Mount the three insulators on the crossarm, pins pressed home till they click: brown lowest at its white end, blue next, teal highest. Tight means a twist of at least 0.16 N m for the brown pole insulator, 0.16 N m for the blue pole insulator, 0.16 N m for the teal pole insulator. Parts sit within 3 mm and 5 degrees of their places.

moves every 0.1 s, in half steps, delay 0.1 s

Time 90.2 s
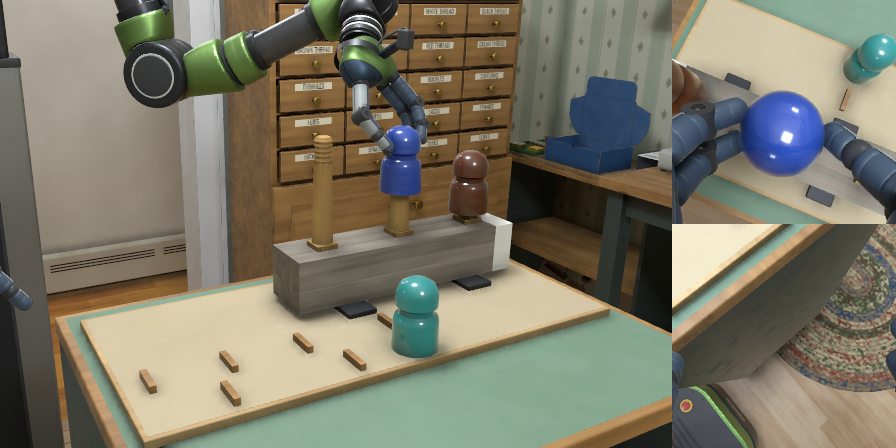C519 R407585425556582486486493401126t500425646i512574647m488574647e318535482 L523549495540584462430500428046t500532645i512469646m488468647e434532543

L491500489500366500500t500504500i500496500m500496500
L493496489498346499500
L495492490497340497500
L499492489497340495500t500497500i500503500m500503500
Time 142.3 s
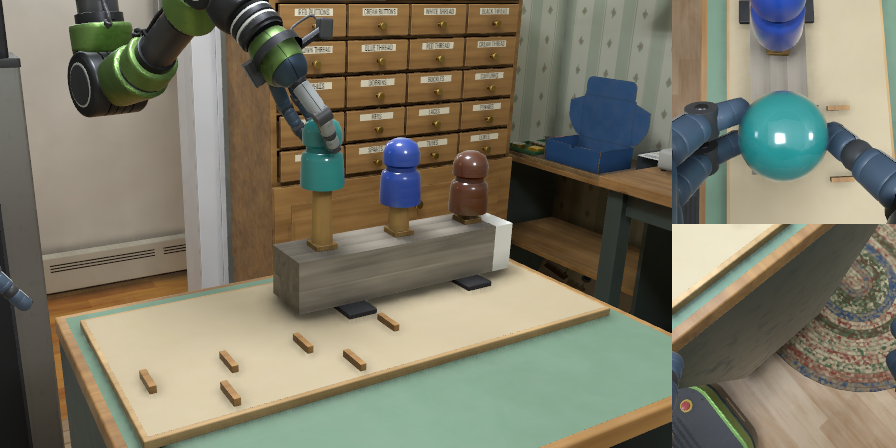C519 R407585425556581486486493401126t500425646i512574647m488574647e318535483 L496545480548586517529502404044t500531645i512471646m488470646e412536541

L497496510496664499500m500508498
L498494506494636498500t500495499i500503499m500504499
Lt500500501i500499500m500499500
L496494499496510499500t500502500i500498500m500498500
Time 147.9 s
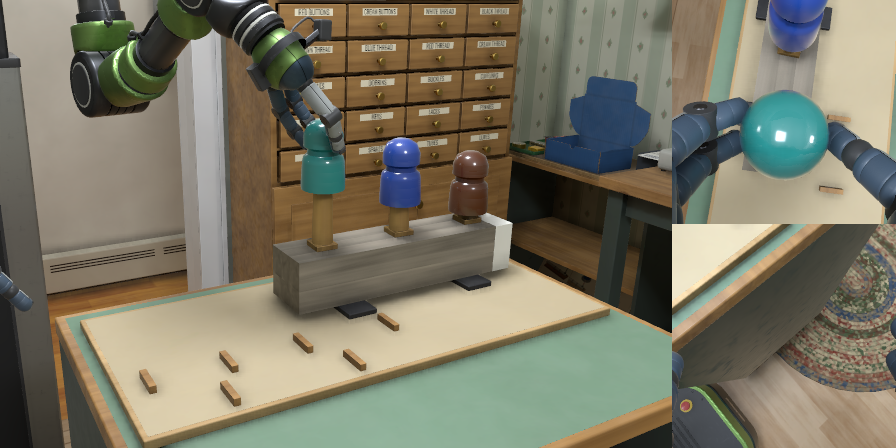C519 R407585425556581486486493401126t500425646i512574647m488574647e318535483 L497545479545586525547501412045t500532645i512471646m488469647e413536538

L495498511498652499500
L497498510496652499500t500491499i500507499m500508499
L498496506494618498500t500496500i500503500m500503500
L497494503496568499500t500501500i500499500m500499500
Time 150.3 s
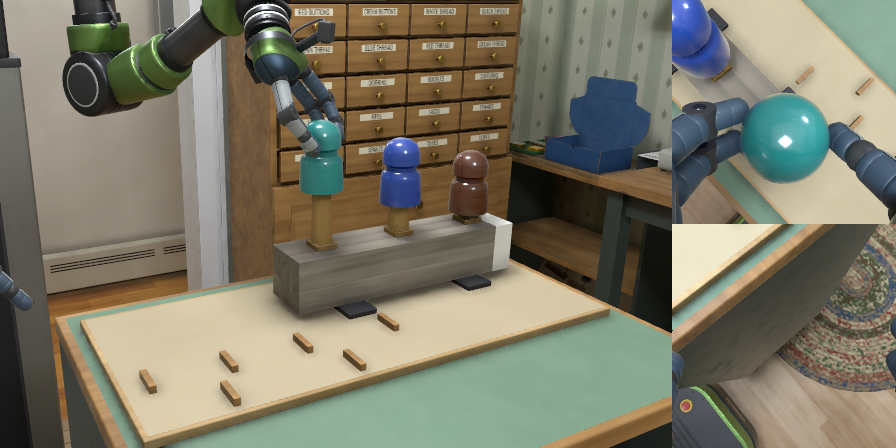C519 R407585425556582486486493401126t500425646i512574647m488574647e318535482 L496546480549586487474501404049t500535645i512469646m488468647e409537546

L502494488497348497500t500498500i500502500m500502499
L504494487495350494500t500493499i500506499m500506499
L503492488496384493500t500496500i500502500m500501500
Lt500496500i500503500m500504500
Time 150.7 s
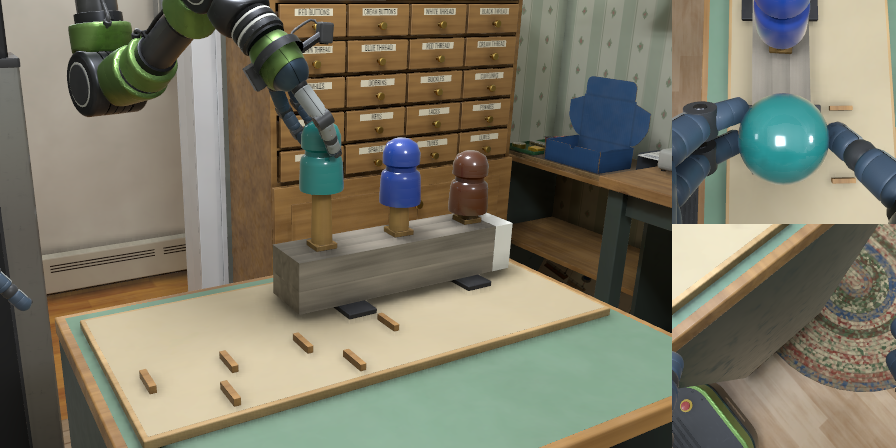C519 R407585425556581486486493401126t500425646i512574647m488574647e318535482 L497546480544586526549502413046t500533645i512471646m488469646e412536541

L497494497499470496500t500494499i500505499m500508499
Lt500491498i500509498m500512498
hold
L498496501500500500500t500490497i500509498m500512497
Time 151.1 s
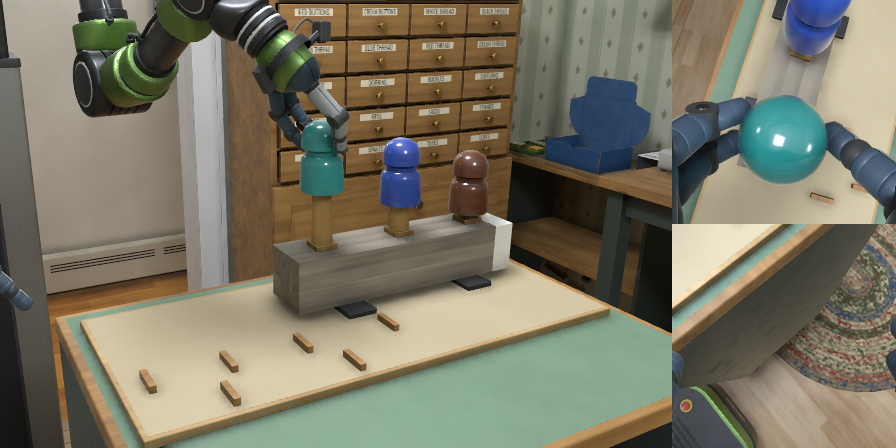C519 R407585425556582486486493401126t500425646i512574647m488574647e318535483 L497545479539585534565500424044t500531645i512472646m488469647e415535535

Lt500490498
L498496499i500508498
L498496499500504500500t500491498
L495496503500538500500
L494498507500584500500
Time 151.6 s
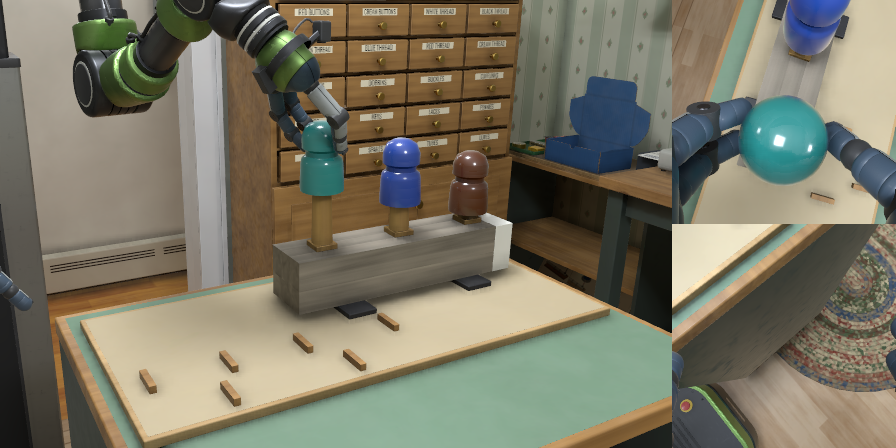C519 R407585425556582486486493401126t500425646i512574647m488574647e318535482 L497545479540586534565500424043t500531645i512472646m488470647e415535535

L493498510500626500500
L494496513500648500500
L497496512498658499500t500489498m500510498
L500496508496664499500m500509498
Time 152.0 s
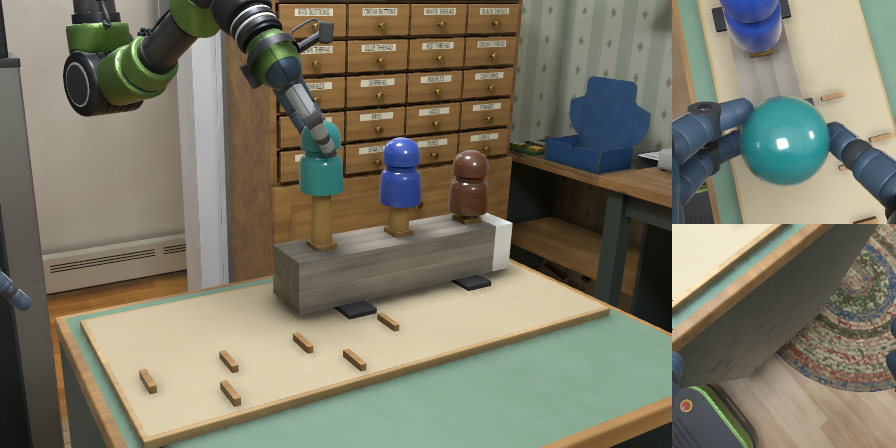C519 R407585425556581486486493401126t500425646i512574647m488574647e318535483 L497546480550586506509502400043t500532645i512473646m488470646e409537544

L501494504494636498500t500495499i500503499m500504499
L501494502494586498500t500501500i500499500m500499500
L498494499496510499500t500502500i500498500m500499500
L495496496500434500500t500503500i500497500m500497500
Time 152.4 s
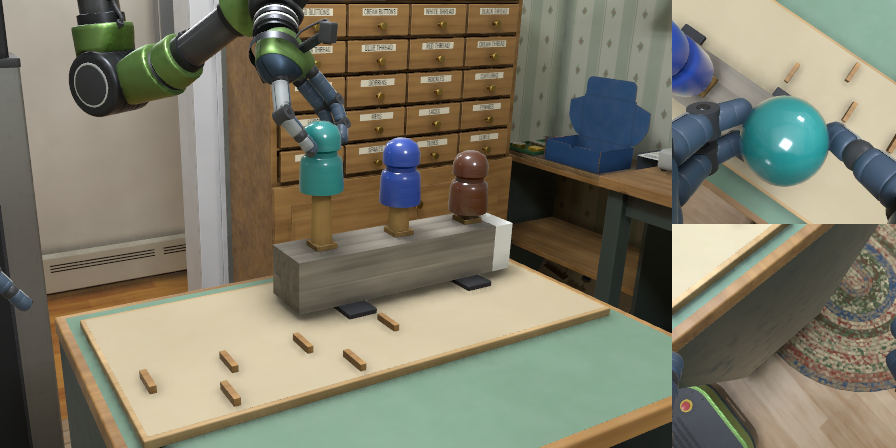C519 R407585425556582486486493401126t500425646i512574647m488574647e318535482 L497546480544585472446500416046t500533645i512472646m488469646e412536544

L492496493502380501500t500504500i500496500m500496500
L492496491500352500500t500505500i500493500m500495500
L495494490499342498500t500499500i500501500m500501500
L500494487497336495500t500493500i500505500m500506500
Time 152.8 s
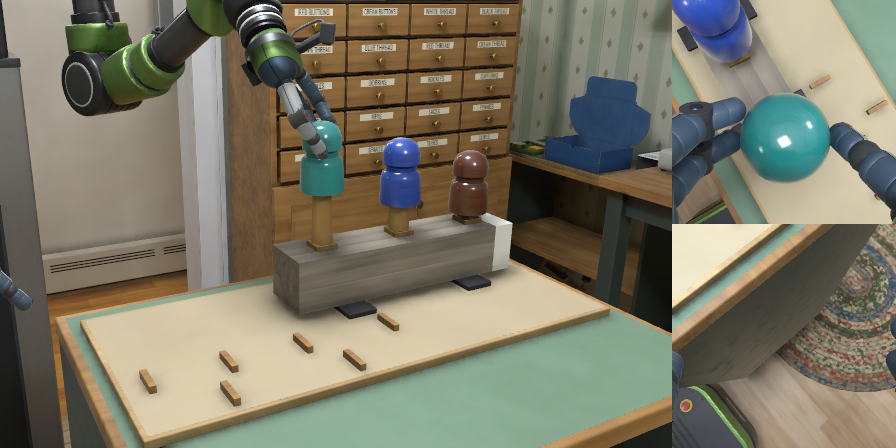C519 R407585425556581486486493401126t500425646i512574647m488574647e318535482 L497546480550587502500502400054t500537645i512467646m488465647e409537545

L502492488496362493500t500497500i500503500m500503500
Li500500501
L497494497497482495500t500498500i500502500m500502500
L492496506499558498500t500493499i500506499m500507499
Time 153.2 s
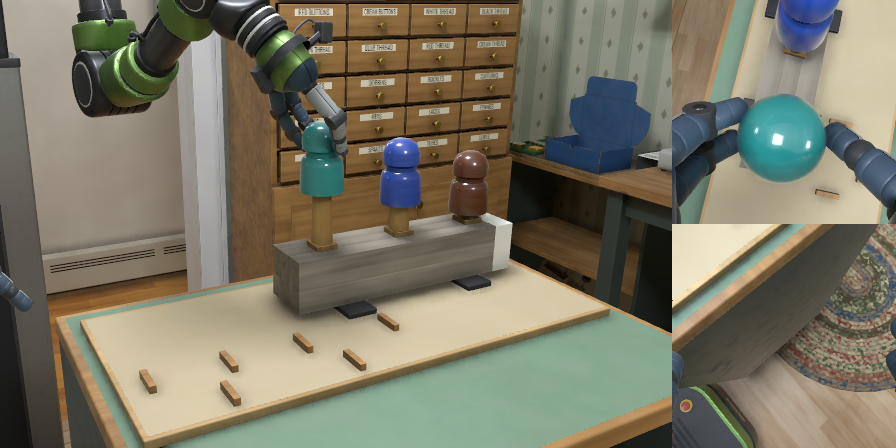C519 R407585425556582486486493401126t500425646i512574647m488574647e318535482 L497546479540586532562500422049t500534645i512469647m488466647e414536536

L490498512500614500500t500490498i500508498m500510498
L492498514500644500500m500508498
L494498513498658499500t500489497i500508498m500509498
L497498510496664499500t500489498
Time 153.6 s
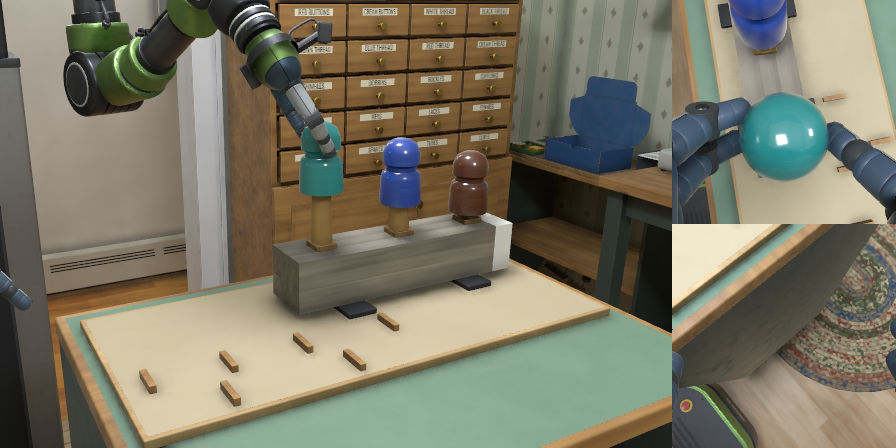C519 R407585425556581486486493401126t500425646i512574647m488574647e318535483 L496546480550586508514502401044t500532645i512471646m488470646e410537543

L498496508495644496500t500494499i500504499m500505499
L499494504495598496500t500500501i500501500m500501500
L498496501496528499500t500502500i500498500m500499500
L497496497500448500500t500503500i500497500m500497500
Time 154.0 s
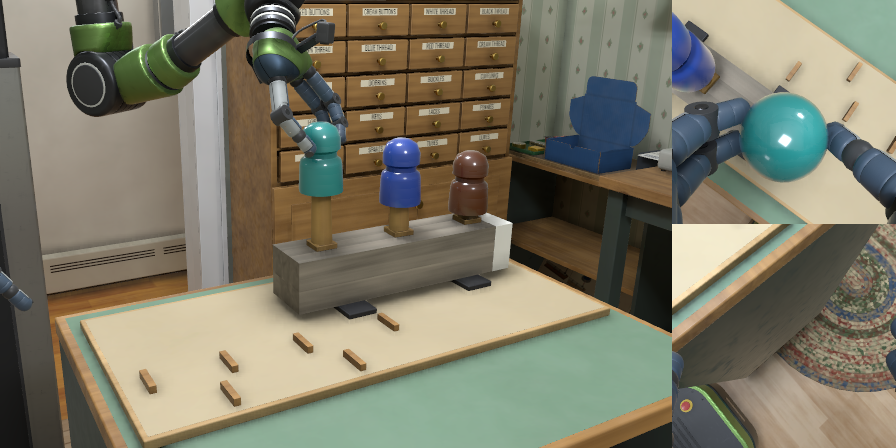C519 R407585425556582486486493401126t500425646i512574647m488574647e318535482 L496546480544585473447500415046t500533645i512471646m488469646e411536545

L496498493501388502500t500503500i500496500m500496500
L495496490500356500500t500504500i500494500m500495500
L497494489499342498500t500499500i500500501m500501500
L502494486497338495500t500495500i500504500m500504500
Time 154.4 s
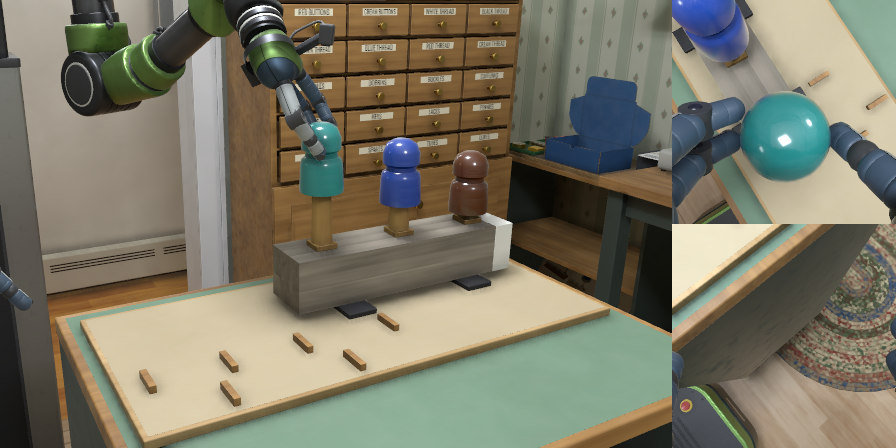C519 R407585425556581486486493401126t500425646i512574647m488574647e318535482 L496546480550587500496502400054t500536645i512466646m488465646e408537545

L504492487496354493500t500499500i500502500m500501500
L503492488496400493500i500503500m500505500
Lt500497500i500503500m500503500
Lt500491499i500507499m500507499
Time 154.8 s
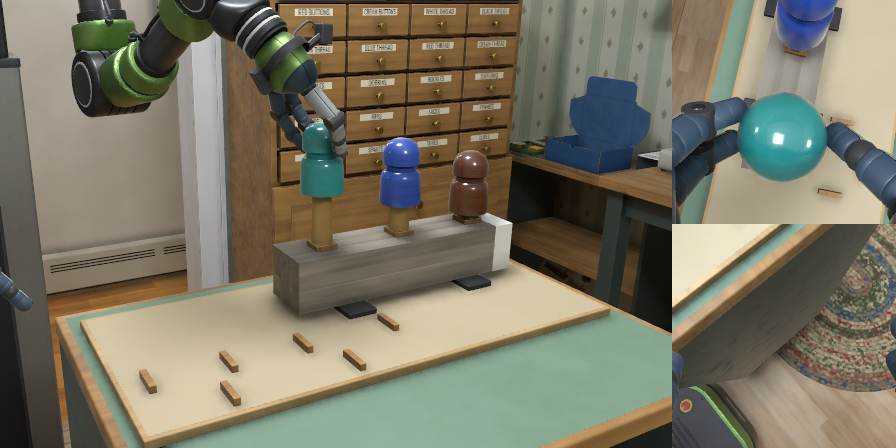C519 R407585425556582486486493401126t500425646i512574647m488574647e318535482 L497546479540586532562501421050t500535645i512469647m488467647e414536537

Lt500488498i500509498m500508498
Lm500508498
Lt500489498i500510498m500510499
hold
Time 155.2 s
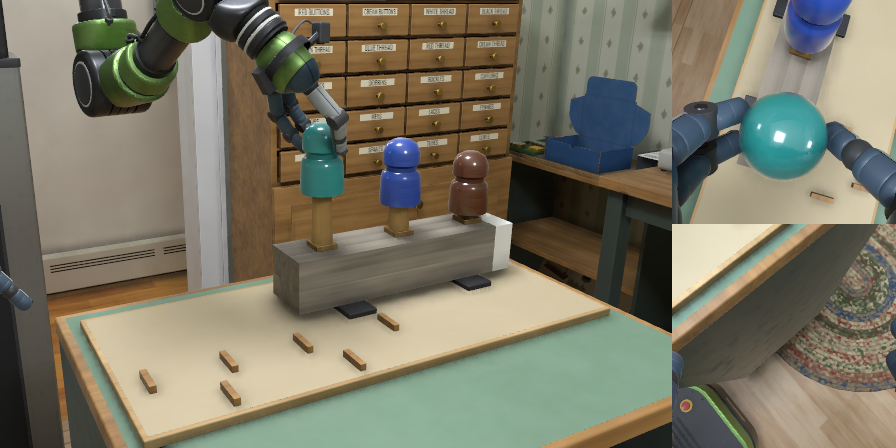C519 R407585425556581486486493401126t500425646i512574647m488574647e318535483 L497546479539586534566500425045t500532645i512470647m488469647e415535535

hold
L498496501500518500500t500487497i500512497m500511497
L495496503500534500500t500481495i500516496m500516496
L494496505500548500500
L494496505501552498500t500480494i500517496m500516496
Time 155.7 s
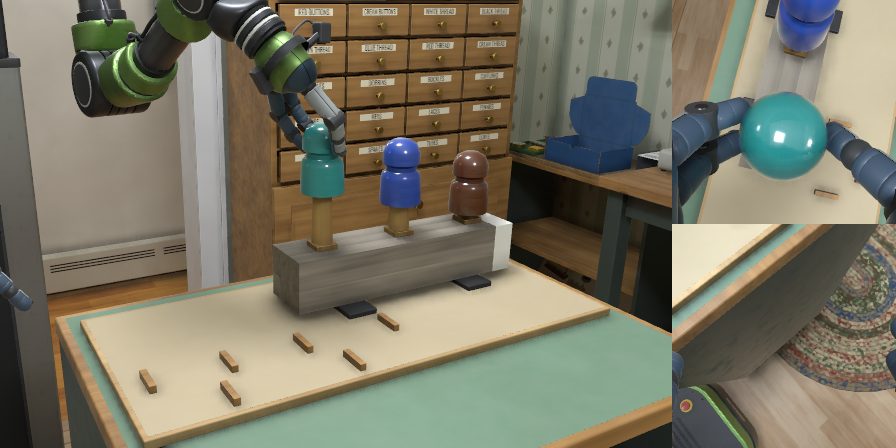C519 R407585425556582486486493401126t500425646i512574647m488574647e318535482 L497546479542586530558500419044t500531645i512471647m488469647e414536536

L494496505501554498500
L496496505501554498500
L496496505500554500500
L496496505500554500500
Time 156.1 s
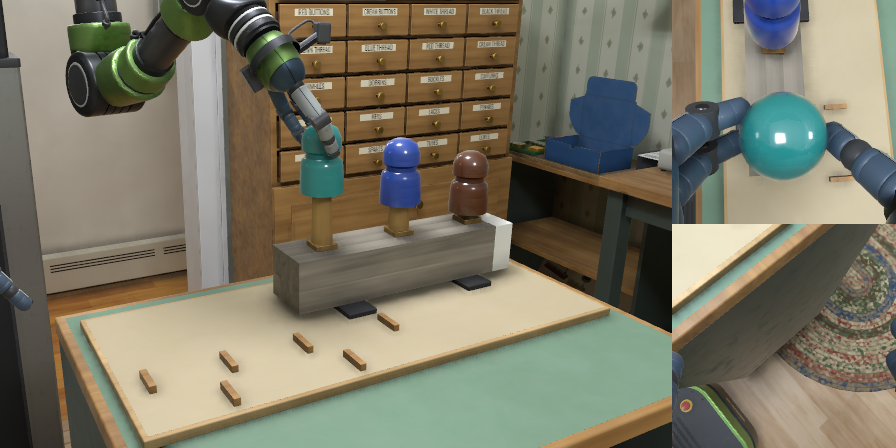C519 R407585425556581486486493401126t500425646i512574647m488574647e318535483 L496546479549585518533500406044t500531645i512471647m488469647e410536542

L496496505498554499500
L496496505498554499500
L496496505498554499500
L496496505500554500500
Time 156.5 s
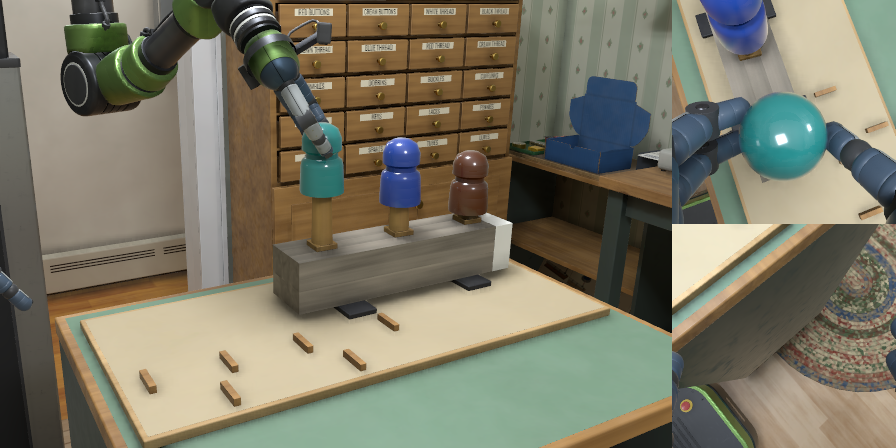C519 R407585425556582486486493401126t500425646i512574647m488574647e318535482 L496546480552586503505500400044t500531645i512471647m488469647e408537545

L498496506500556500500
L498496506501556498500
L498496506501556498500
L498496506500554500500
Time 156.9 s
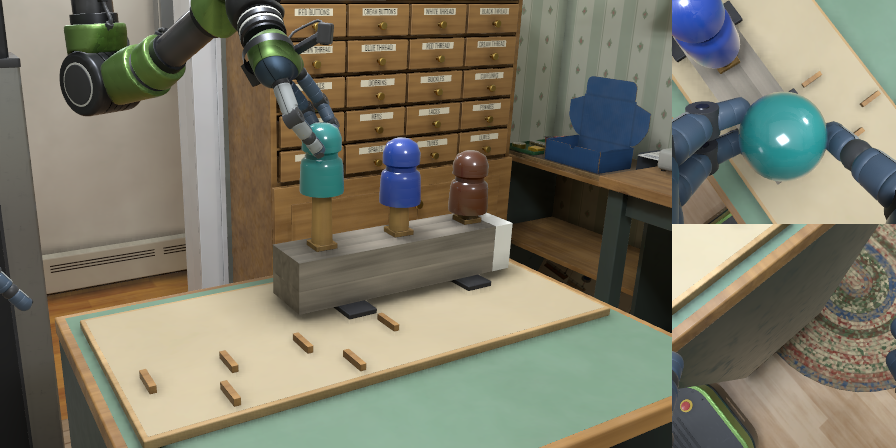C519 R407585425556582486486493401126t500425646i512574647m488574647e318535482 L496546480550586488476500403044t500531645i512471647m488469647e408537546

L498496506500554500500
L498496506500554500500
L499496504500554500500
L501496504500554500500
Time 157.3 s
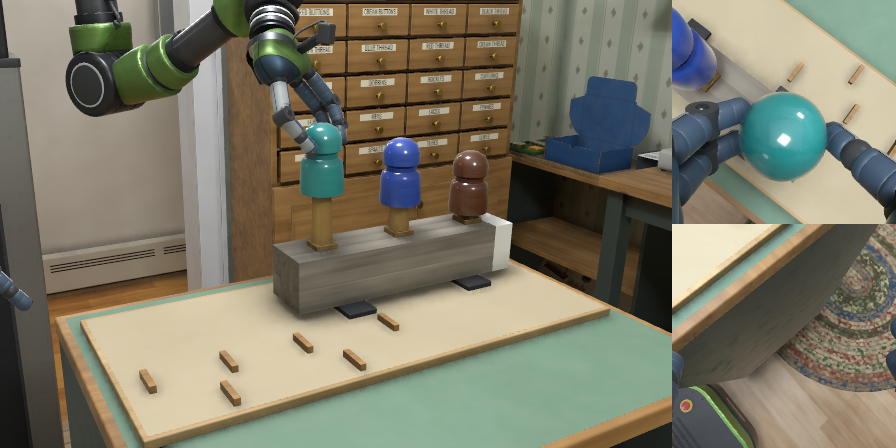C519 R407585425556582486486493401126t500425646i512574647m488574647e318535482 L496546480545586474449500414044t500531645i512471647m488469647e410537545

L501496504500554500500
L501494504500552500500
L499494504500538500500
L497494503500524500500
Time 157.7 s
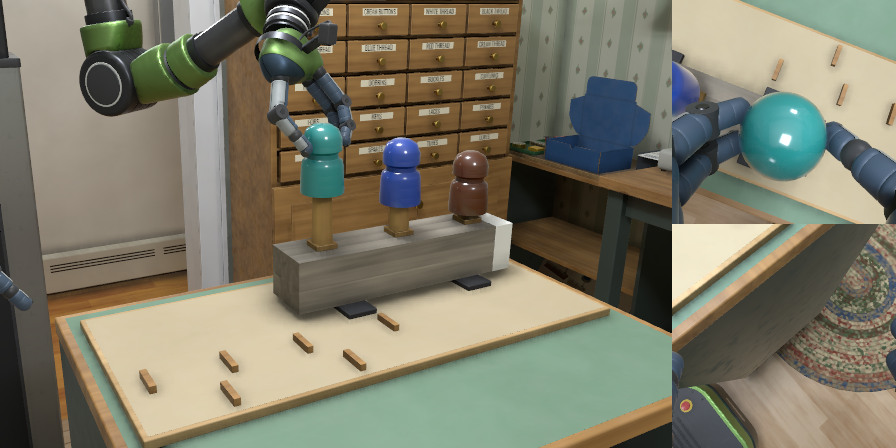C519 R407585425556582486486493401126t500425646i512574647m488574647e318535482 L497546480536586463427500431044t500531645i512471647m488469647e417536543

hold
hold
hold
hold
L496498501
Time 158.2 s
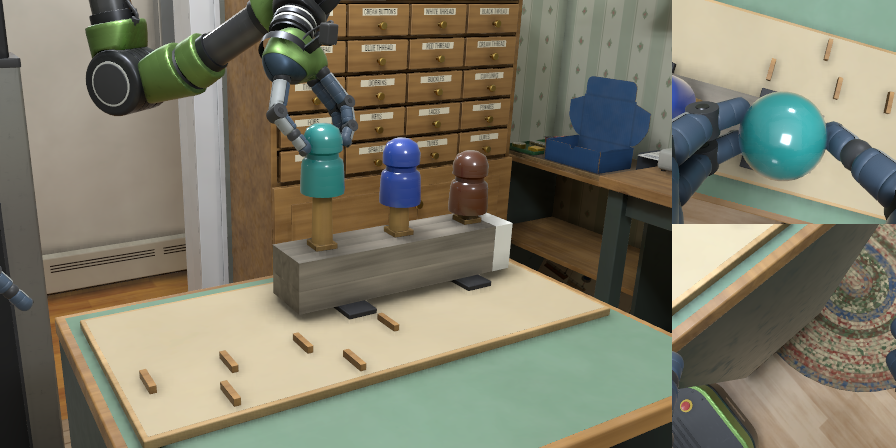C519 R407585425556582486486493401126t500425646i512574647m488574647e318535483 L497546480533586460423500436044t500531645i512471647m488469647e419535542

hold
hold
L498496501500500500500
L498498501
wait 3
L496496501500498500500t500486497i500512497m500512498
L496494501498488499500t500496499i500504499m500503499
L494496498501446498500t500501500i500499500m500499500
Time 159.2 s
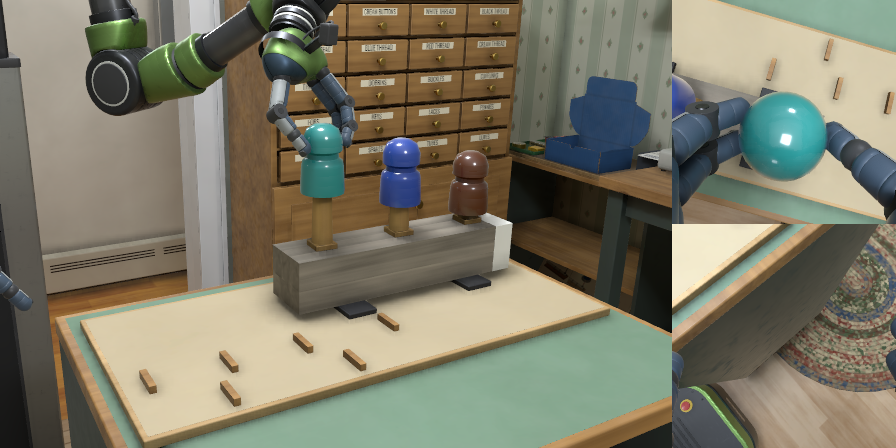C519 R407585425556582486486493401126t500425646i512574647m488574647e318535482 L497546480533586461424500436044t500531645i512471647m488469647e419535542

L491496495501402498500t500499500i500503499m500502500
L490496493501364498500t500494499i500506498m500506499
L490494493499354498500t500489498i500510498m500509498
L492492493495392496500t500488497m500511498
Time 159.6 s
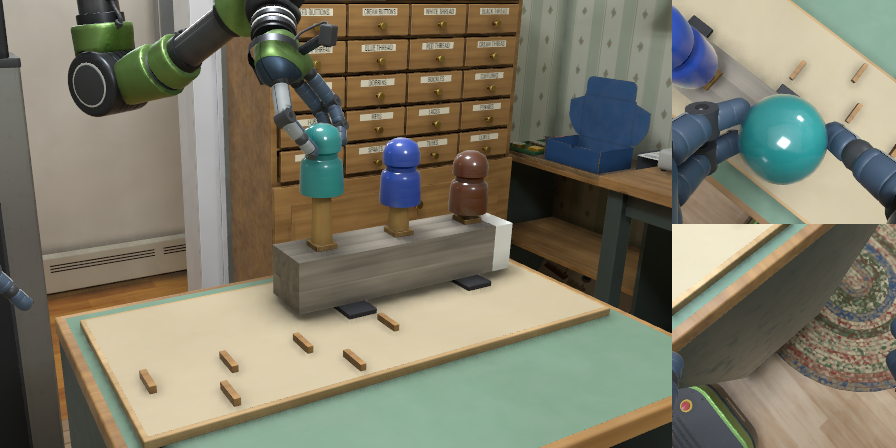C519 R407585425556582486486493401126t500425646i512574647m488574647e318535482 L497547480547587483463502407045t500532645i512471646m488468647e411536544

Lt500489498
hold
hold
hold
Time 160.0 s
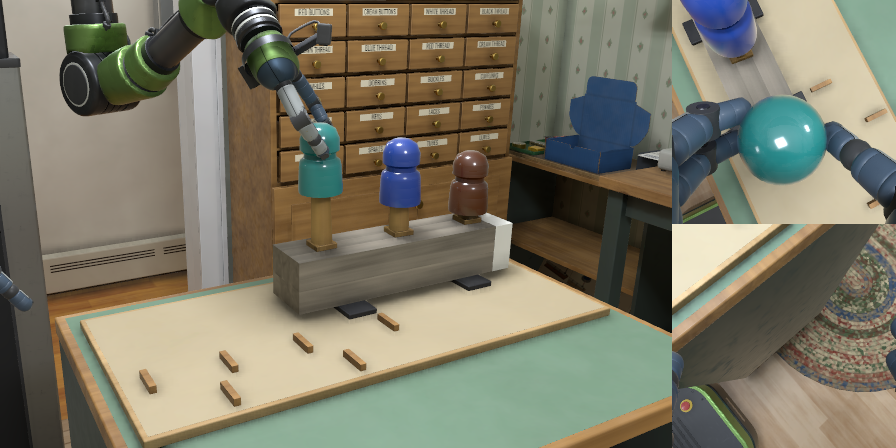C519 R407585425556582486486493401126t500425646i512574647m488574647e318535482 L496546480551586499498500400044t500531645i512472647m488468647e407537546

hold
hold
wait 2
L497494503500516500500t500485496i500512497m500514497
L497494503500532500500t500481494i500515496m500517496
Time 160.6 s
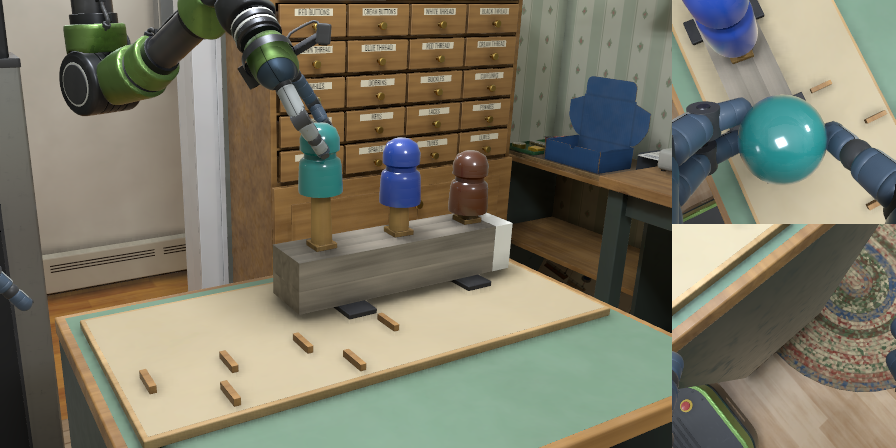C519 R407585425556582486486493401126t500425646i512574647m488574647e318535482 L496546480552586499498500400044t500531645i512472647m488469647e407537546

L496494505500546500500t500480494m500518496
L496494505498552499500
L496494505498554499500
L496494505498554499500
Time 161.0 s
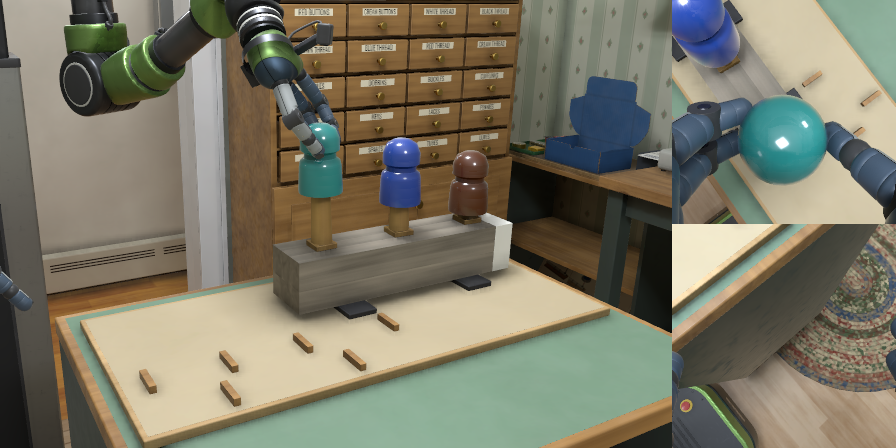C519 R407585425556582486486493401126t500425646i512574647m488574647e318535482 L496546480550586488476500403043t500530645i512472647m488469647e407537546

L496494505498554499500
L496494505500556500500
L496492505500556500500
L498492506500554500500
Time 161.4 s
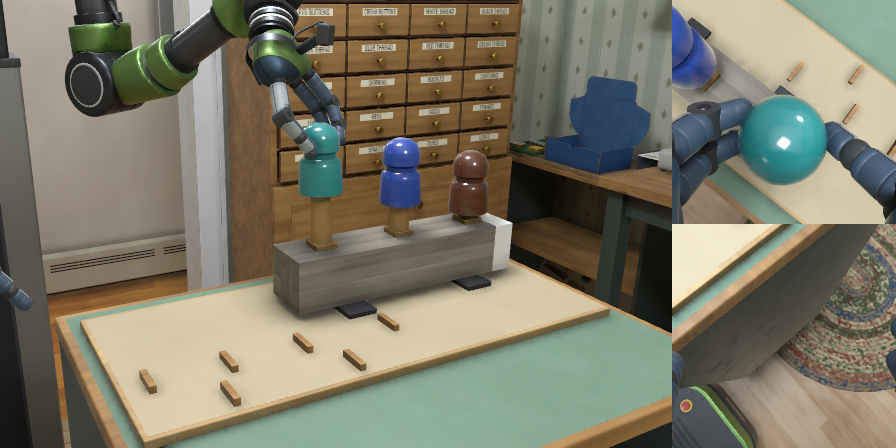C519 R407585425556582486486493401126t500425646i512574647m488574647e318535482 L496546480545586474450500414043t500530645i512472646m488469647e410537545

L496492505500544500500
L497492503498534499500
L497492503500526500500
L495492503500522500500
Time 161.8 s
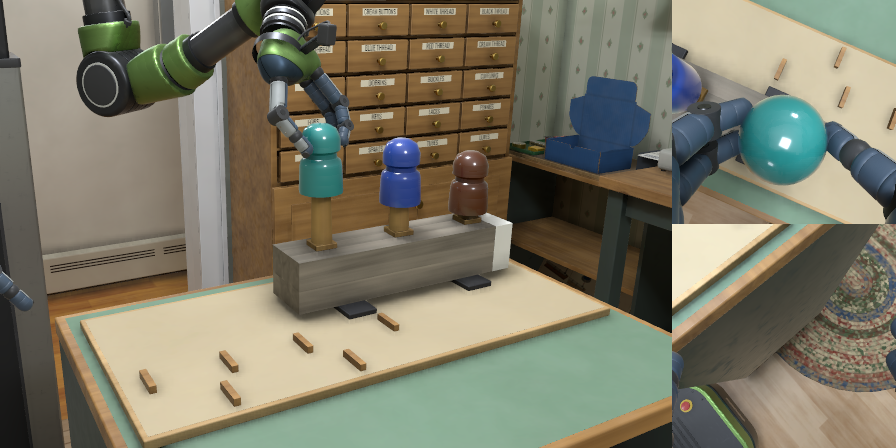C519 R407585425556582486486493401126t500425646i512574647m488574647e318535483 L496546480538586465432500427043t500530645i512473646m488469647e415536543

L495496503500494500500
hold
hold
hold
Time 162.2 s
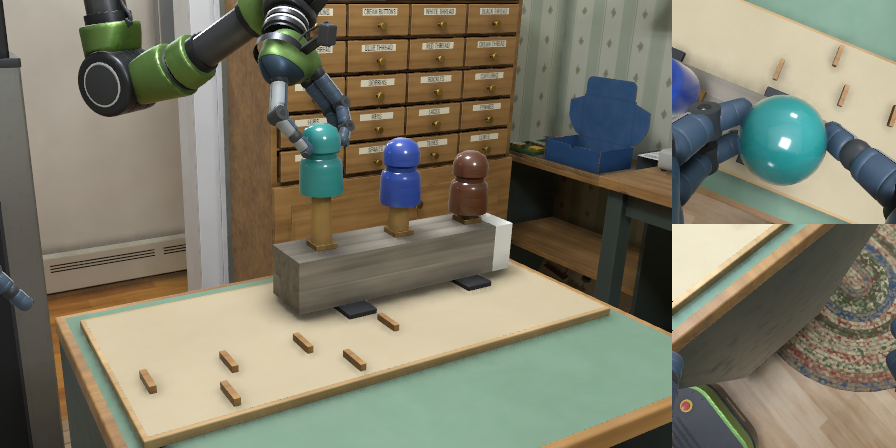C519 R407585425556582486486493401126t500425646i512574647m488574647e318535483 L496546480538586465432500427043t500530645i512473646m488469647e416536543

L496496501
L498496499
L501496496498496499500
L502496494t500490497i500507498m500509498
Lt500500501i500501500m500500501
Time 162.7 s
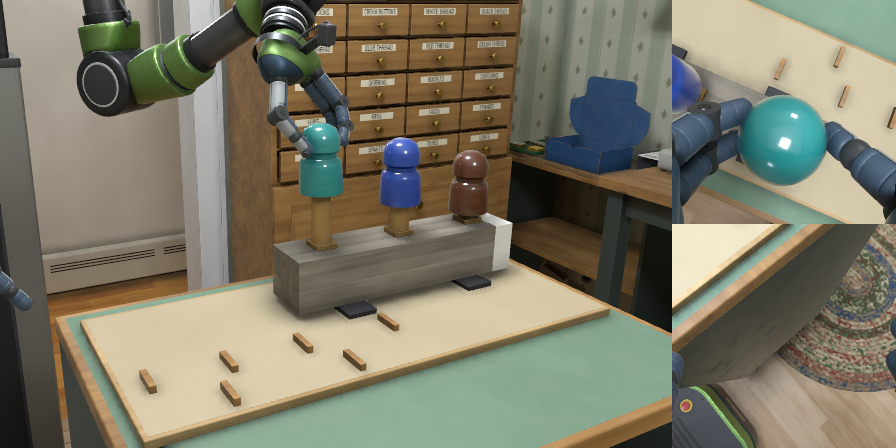C519 R407585425556582486486493401126t500425646i512574647m488574647e318535482 L496546480538586465433500426043t500530645i512473646m488469647e415536543

L499496498500496500500t500502500i500498500m500499500
Lt500503500i500497500m500497500
L498496501t500503500i500496500m500497500
L498492501t500507500i500490500m500493500
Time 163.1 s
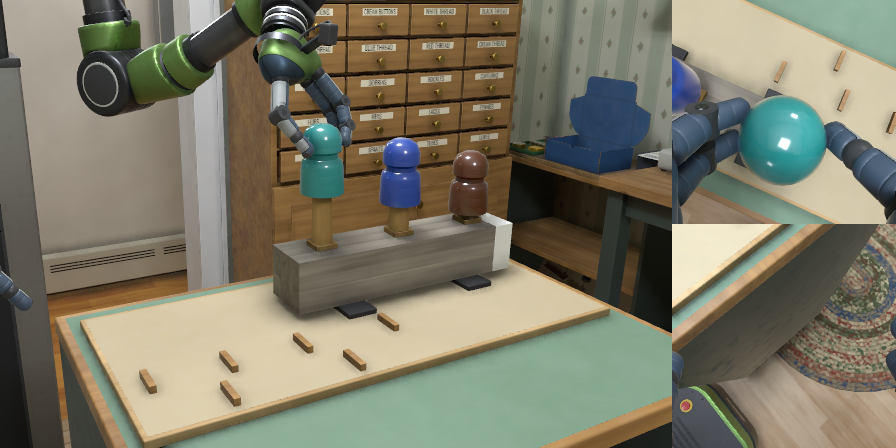C519 R407585425556582486486493401126t500425646i512574647m488574647e318535482 L497546479539585466434500425047t500533645i512470647m488467647e415536543

L498482501t500508500m500493500
L498464501t500515500i500484500m500486499
L492444500t500520500i500480500m500481499
L484424497500498500500t500517500i500482500m500483500
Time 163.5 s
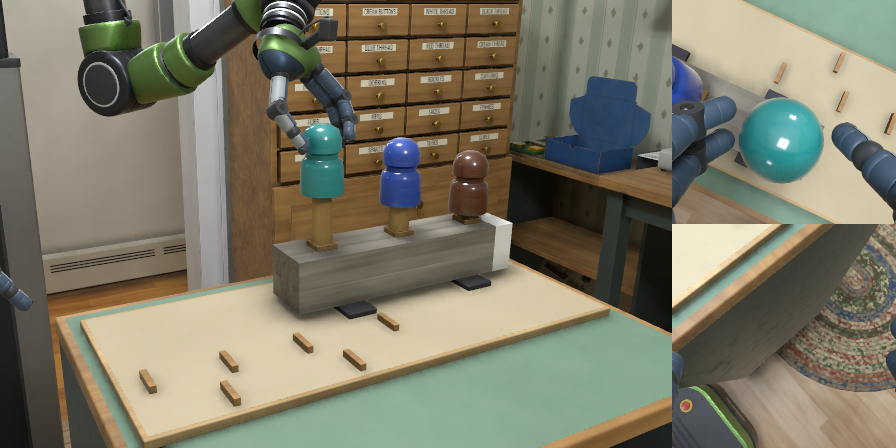C519 R407585425556581486486493401126t500425646i512574647m488574647e318535482 L497544479539585466435500424065t500542645i512460647m488459647e416536543

L458422486t500511500m500489500
L421436470500494500500
L384460455499492502500
L361478448499490502500
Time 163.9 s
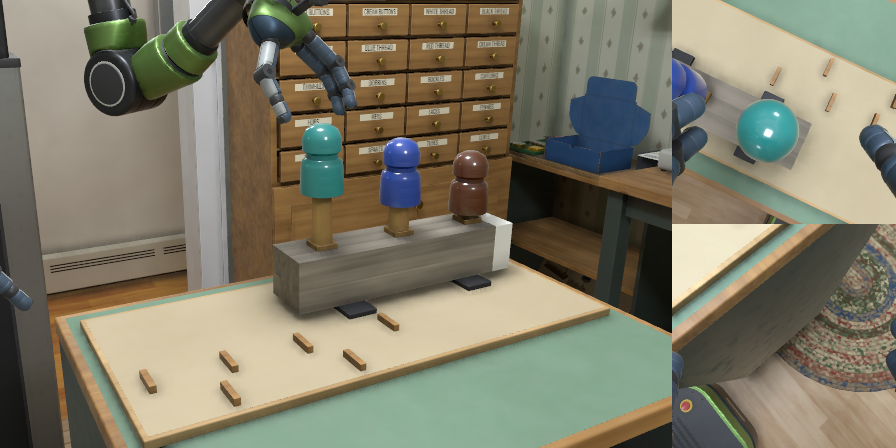C519 R407585425556582486486493401126t500425646i512574647m488574647e318535482 L492533477540585467435500424099t500558646i512443647m488443647e419536541

L350486443498490499500
L348490442498490499500
L364492447498492499500
L389494459498494501500
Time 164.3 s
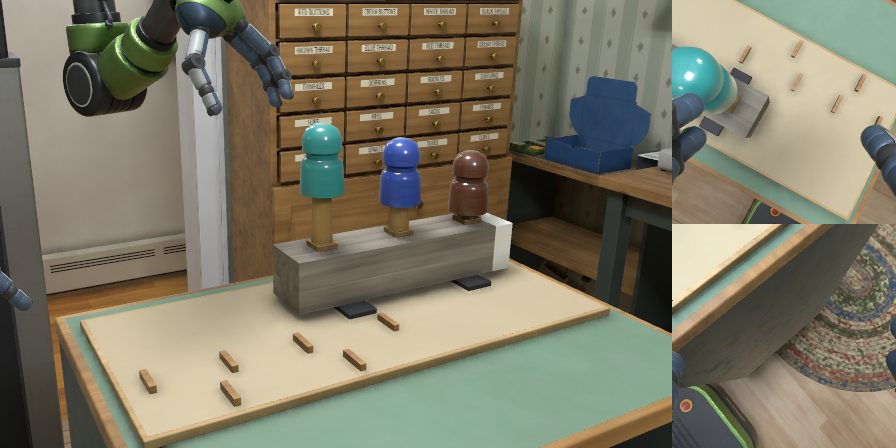C519 R407585425556581486486493401126t500425646i512574647m488574647e318535482 L471531469542586469440501420099t500559646i512443647m488442647e408537545

L425496471
L458498486
hold
L492500500500500500500
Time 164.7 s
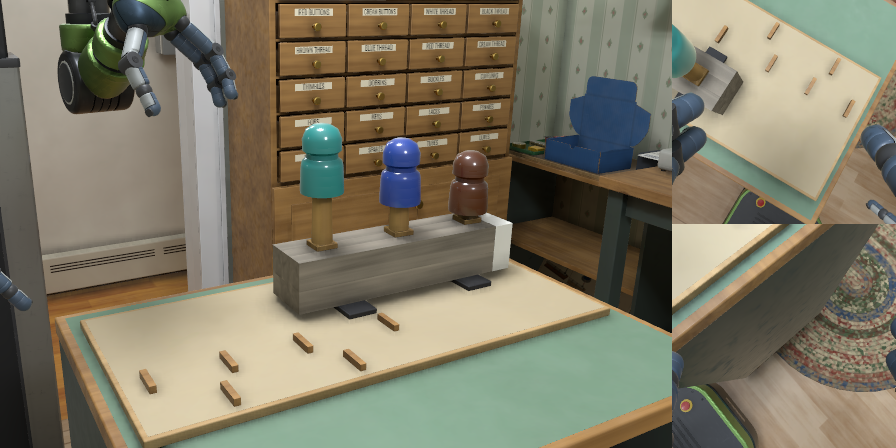C519 R407585425556581486486493401126t500425646i512574647m488574647e318535482 L457530463542585470442500418099t500559646i512443647m488442647e404537549

hold
hold
hold
L499498502
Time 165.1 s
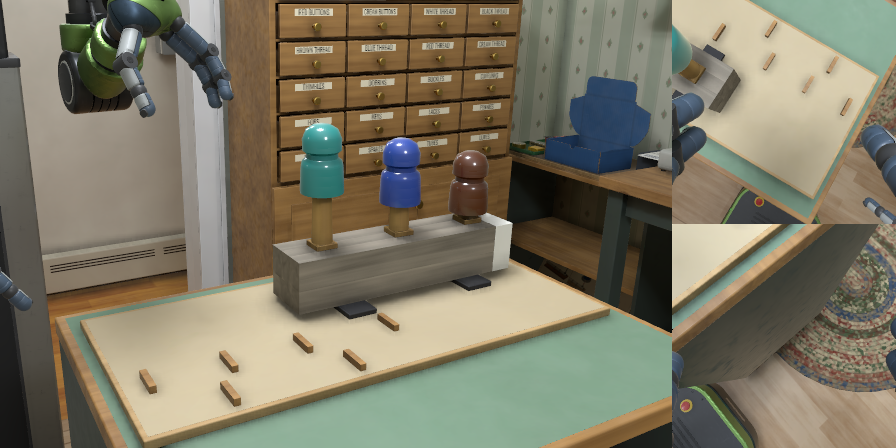C519 R407585425556581486486493401126t500425646i512574647m488574647e318535482 L456530463542586470442500418099t500559646i512443647m488442647e404537549

hold
hold
hold
hold
